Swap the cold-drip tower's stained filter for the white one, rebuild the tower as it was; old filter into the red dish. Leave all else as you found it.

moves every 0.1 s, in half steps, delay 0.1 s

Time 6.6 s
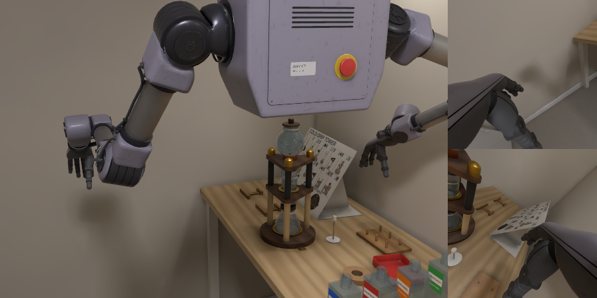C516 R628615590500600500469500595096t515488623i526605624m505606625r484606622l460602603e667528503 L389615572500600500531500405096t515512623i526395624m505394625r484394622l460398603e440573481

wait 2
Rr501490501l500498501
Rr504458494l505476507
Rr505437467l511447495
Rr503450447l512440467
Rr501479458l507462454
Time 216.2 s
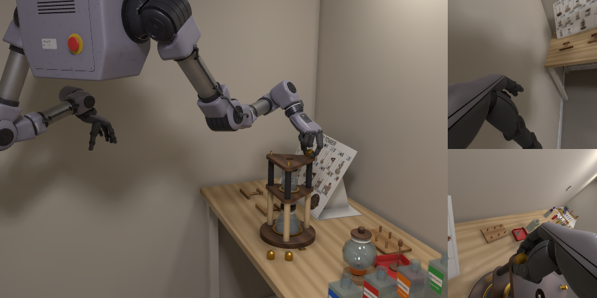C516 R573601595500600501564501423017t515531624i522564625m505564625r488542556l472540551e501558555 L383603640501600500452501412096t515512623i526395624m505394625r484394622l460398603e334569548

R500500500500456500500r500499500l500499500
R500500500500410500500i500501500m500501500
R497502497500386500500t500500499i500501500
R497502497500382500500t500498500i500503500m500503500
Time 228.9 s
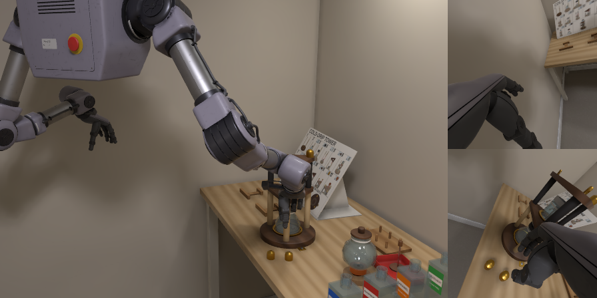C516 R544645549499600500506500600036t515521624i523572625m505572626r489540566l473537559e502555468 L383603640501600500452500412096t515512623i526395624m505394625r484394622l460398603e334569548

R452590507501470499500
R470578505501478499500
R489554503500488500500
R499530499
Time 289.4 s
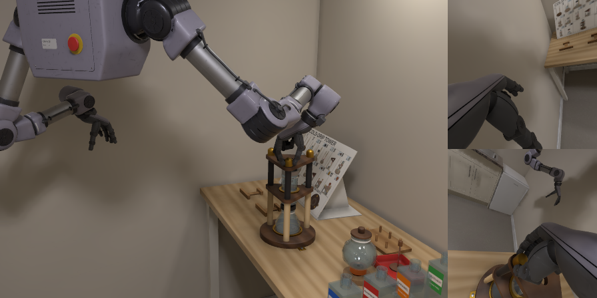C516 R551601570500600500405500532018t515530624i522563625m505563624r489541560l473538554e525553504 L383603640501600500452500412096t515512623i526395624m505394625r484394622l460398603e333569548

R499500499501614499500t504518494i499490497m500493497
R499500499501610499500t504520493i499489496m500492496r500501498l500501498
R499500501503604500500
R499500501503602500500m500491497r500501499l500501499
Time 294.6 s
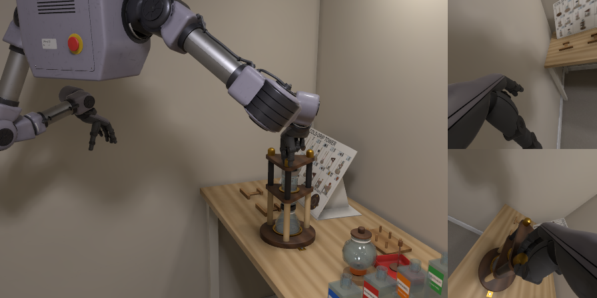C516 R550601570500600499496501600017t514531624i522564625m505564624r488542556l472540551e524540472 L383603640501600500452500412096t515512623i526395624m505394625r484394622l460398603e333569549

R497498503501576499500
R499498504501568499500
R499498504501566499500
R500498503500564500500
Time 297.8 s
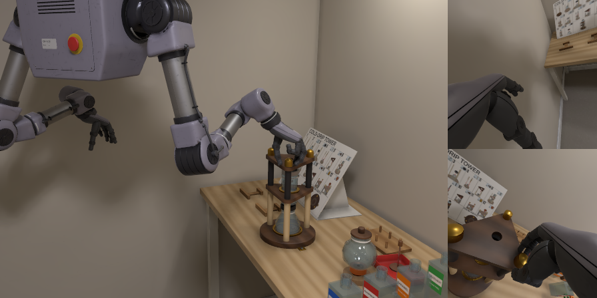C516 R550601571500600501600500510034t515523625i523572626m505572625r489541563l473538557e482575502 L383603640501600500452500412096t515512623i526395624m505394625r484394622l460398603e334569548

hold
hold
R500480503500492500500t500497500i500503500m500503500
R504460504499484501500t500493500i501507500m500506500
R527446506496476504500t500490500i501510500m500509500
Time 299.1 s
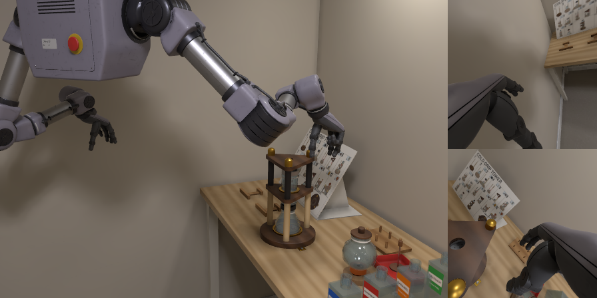C516 R579594565489599493582513556072t515503625i524590625m505590626r489540566l473538559e523547483 L383603640501600500452500412096t515512623i526395624m505394625r484394622l460398603e333569549

R574552427510460504500
R563554422509462503500
R553554418507462498500
R535550417507464496500
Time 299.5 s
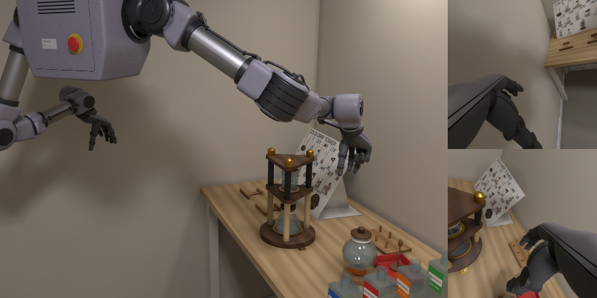C516 R594605551487599495562513578072t515503625i524590625m505590626r489540566l473538559e531534477 L383603640501600500452500412096t515512623i526395624m505394625r484394622l460398603e333569549

R517550412507462493500
R499550408507464490500
R486548413507466487500
R481550424507474487500
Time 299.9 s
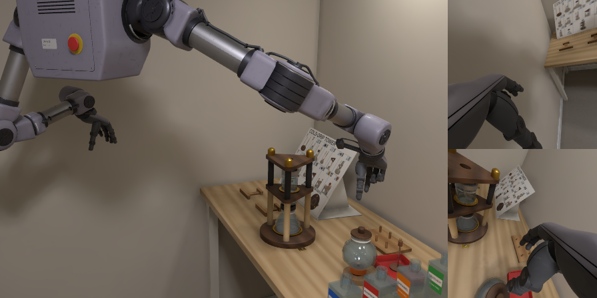C516 R598615533493600497540506591072t515503625i524590625m505590626r489540566l473538559e532528474 L383603640501600500452500412096t515512623i526395624m505394625r484394622l460398603e333569549

R483552445504482490500
R488552472
R494548492501498499500
R499530501
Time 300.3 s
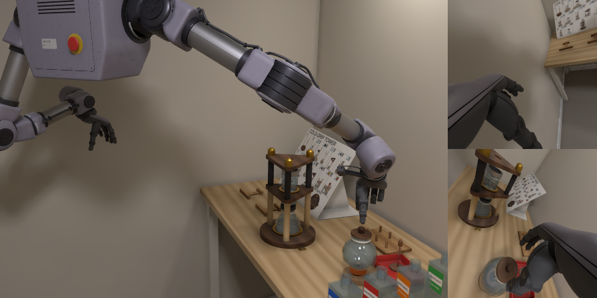C516 R595625521500600499528501596072t515503625i524590625m505590626r489540566l473538559e530530472 L383603640501600500452500412096t515512623i526395624m505394625r484394622l460398603e334569548

R499512501
hold
hold
R501514499
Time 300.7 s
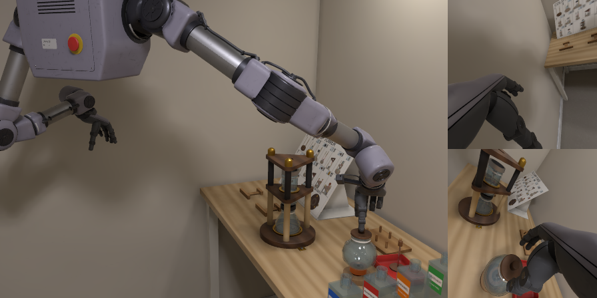C516 R595629521500600500528500596072t515503625i524590625m505590626r489540566l473538559e529534474 L383603640501600500452500412096t515512623i526395624m505394625r484394622l460398603e334569548

R503528497
R501542499
R504548498t500501500i500498500m500498500
R503546500t500504500i499495500m500495500
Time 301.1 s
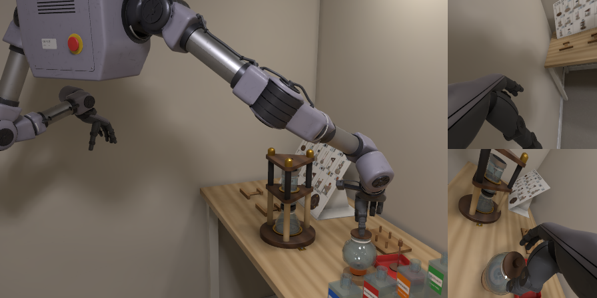C516 R595634521500600500528500596072t515503625i524590625m505590626r489540566l473538559e528539478 L383603640501600500452500412096t515512623i526395624m505394625r484394622l460398603e334569548

R501538499t500508500i499491500m500492500
R501522499t500510500i499490500m500490500
R500508500t500510500i499489500m500489500
Rt500509500i500495500m500495500
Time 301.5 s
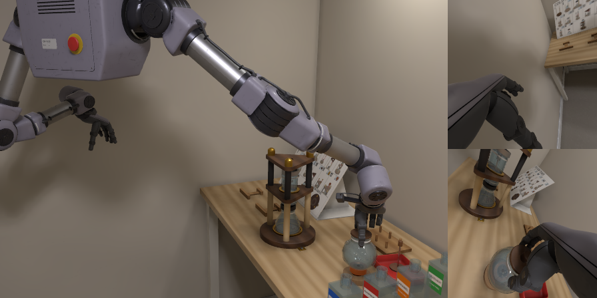C516 R596642521500600500528500596056t515510625i524582625m505582626r489540566l473538559e528545488 L383603640501600500452500412096t515512623i526395624m505394625r484394622l460398603e334569548

R501498499500502500500t500498500i500499500
Rt500505499i500498500m500498499r500500499
R500500500500500500500t501511498i500494499m500494498r500500497l500500498
R500500500t501517498i499492499m500492498
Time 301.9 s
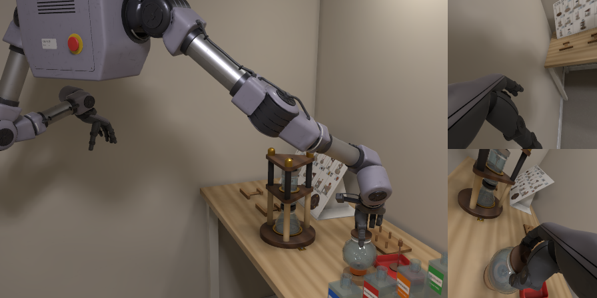C516 R596642521500600500528500596049t515514625i523578626m505577625r489540565l473538559e527545487 L383603640501600500452500412096t515512623i526395624m505394625r484394622l460398603e334569548

Ri499492499r500500497l500500497
Rt501518498i499489499m500490498r500500497
Rt501517497l500500498
R500496500r500500497l500500498
R500480500500496500500t501518497i499490498l500500498
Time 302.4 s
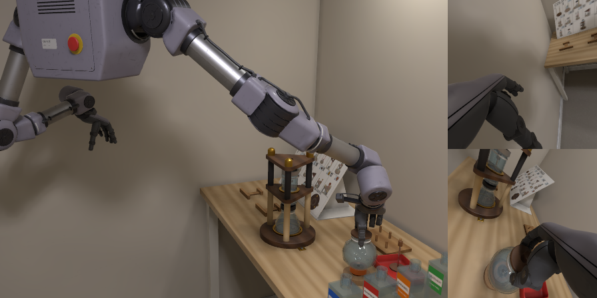C516 R596642521500600500528500596046t515515625i523576626m505576625r489540561l473538556e527545488 L383603640501600500452500412096t515512623i526395624m505394625r484394622l460398603e334569548

R501460501500490500500r500501497l500501498
R502442507499486501500
R499428518497486500500r500501498l500501498
R496420543496490502500
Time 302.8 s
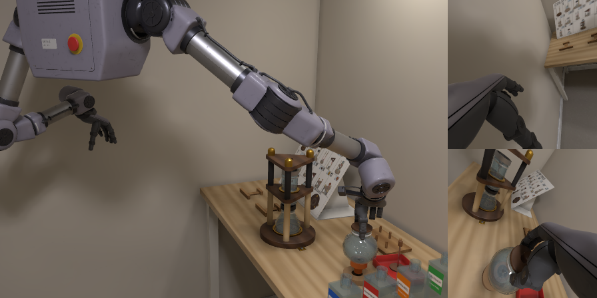C516 R596635521500600500523500597046t515514624i523576625m505576625r488541558l473539553e528541482 L383603640501600500452500412096t515512623i526395624m505394625r484394622l460398603e333569549

R490416563493494504500
R487418578493498504500r500501499l500501499
R484418581492498503500
R481422578493498502500
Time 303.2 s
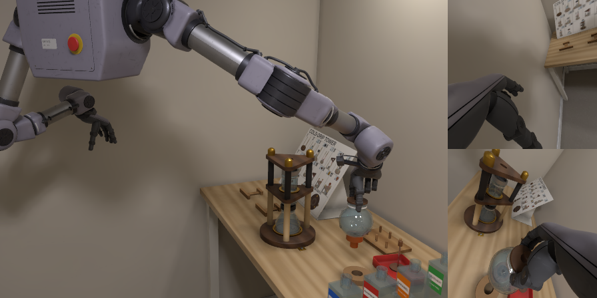C516 R594619533498600495518505598046t515514624i523576625m505576625r488542556l472539552e532530474 L383603640501600500452500412096t515512623i526395624m505394625r484394622l460398603e333569549

R480422580493500502500
R475422578
R472424579496500502500
R467424576494500500500
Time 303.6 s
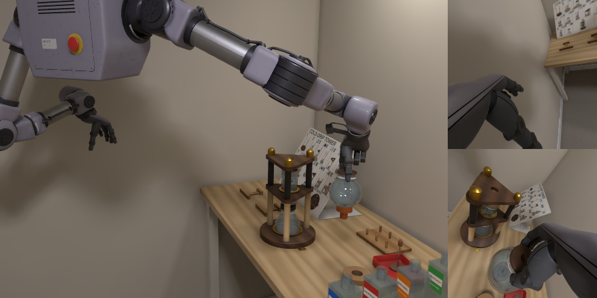C516 R589603549498599490517510598046t515514624i523576625m505576625r488542556l472540551e535525475 L383603640501600500452500412096t515512623i526395624m505394625r484394622l460398603e334569548

R462422577
R458422573496500499500
R457424572
R452426571499500499500
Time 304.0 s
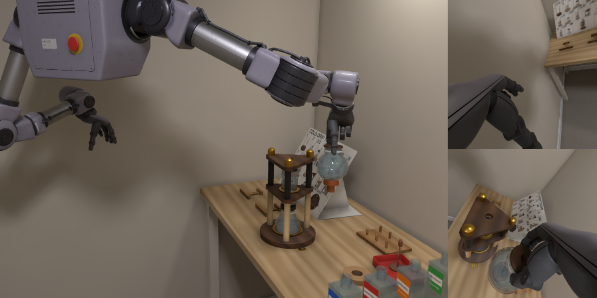C516 R582587564498599486517514598046t515514624i523576625m505576625r488542556l472540551e536528479 L383603640501600500452500412096t515512623i526395624m505394625r484394622l460398603e334569548

R448426569500500497500
R445432567
R442436569499500499500
R437440572
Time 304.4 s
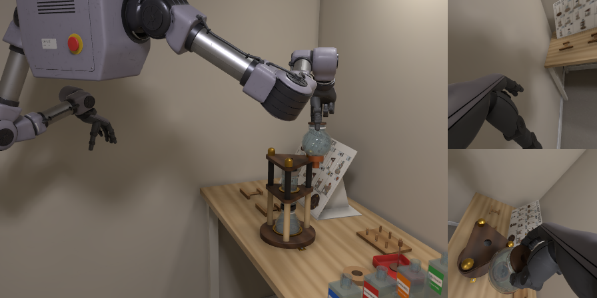C516 R572572578500599486517514597046t515514624i523576625m505576625r488542556l472540551e534538490 L383603640501600500452500412096t515512623i526395624m505394625r484394622l460398603e334569548

R434452570499502501500
R441482557499502504500
R453514541497502506500
R474534522
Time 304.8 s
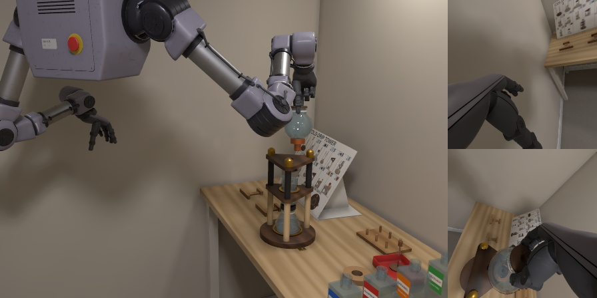C516 R559563592499599485518515597046t515514624i523576625m505576625r488542556l472540551e526552512 L383603640501600500452500412096t515512623i526395624m505394625r484394622l460398603e334569548

R490536507499498501500
R500524500
Rt503518497r500501500
hold
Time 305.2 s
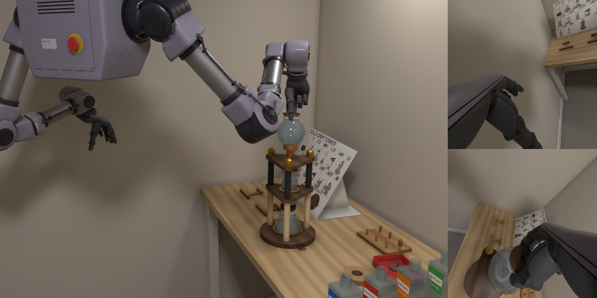C516 R556570595497599484518516597046t515514624i523576625m505576625r488542556l472540551e520557517 L383603640501600500452500412096t515512623i526395624m505394625r484394622l460398603e334569548

hold
hold
hold
R501500499
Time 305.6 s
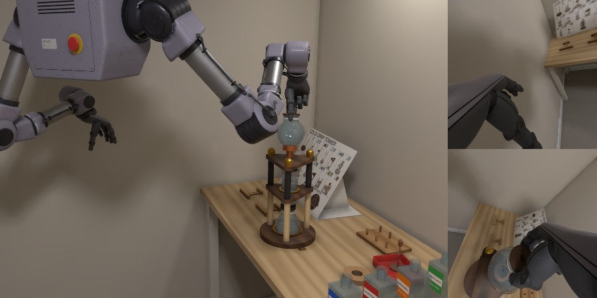C516 R556570595497599484518516597046t516514624i523576625m505576625r488543556l472540551e520557517 L383603640501600500452500412096t515512623i526395624m505394625r484394622l460398603e334569548

R501502499t500518497
R501504499
R501506499
R501508499
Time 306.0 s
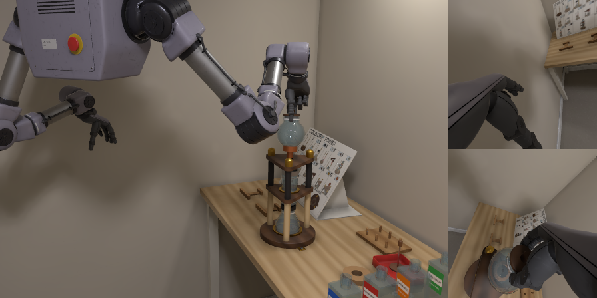C516 R556571595497599484518516597046t516514624i523576625m505576625r488543556l472540551e520558516 L383603640501600500452500412096t515512623i526395624m505394625r484394622l460398603e334569548

R500508500
R500508500501500499500
R500506494504500498500
R500506489507500498500
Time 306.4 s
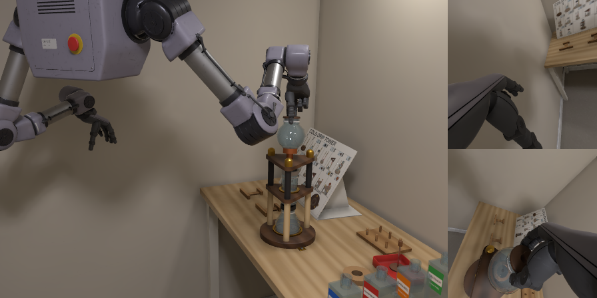C516 R556573595497599485518515597046t515514624i523576625m505576625r488543556l472540551e520558515 L383603640501600500452500412096t515512623i526395624m505394625r484394622l460398603e334569548

R500504489508500500500
R500504489510500498500
R500504489510500498500
R498504487510500498500
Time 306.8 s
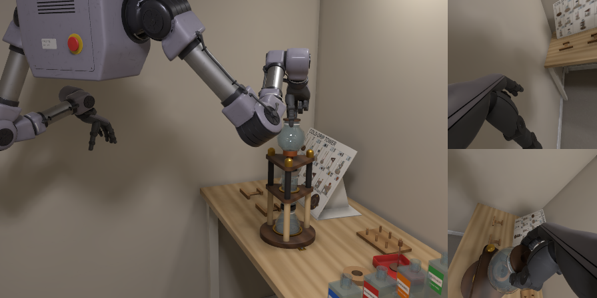C516 R556574593498600490518510598046t515514624i523576625m505576625r488543556l472540551e521557507 L383603640501600500452500412096t515512623i526395624m505394625r484394622l460398603e333569548

R497504489510500498500
R497504489508500500500
R498508490508500500500
R498508493
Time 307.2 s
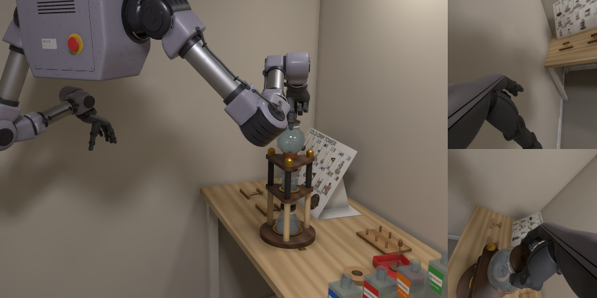C516 R555575590499600497518503598046t515514624i523576625m505576625r488543556l472540551e523553497 L383603640501600500452500412096t515512623i526395624m505394625r484394622l460398603e333569549

R498508496504500498500
R500508500
R501508499
hold
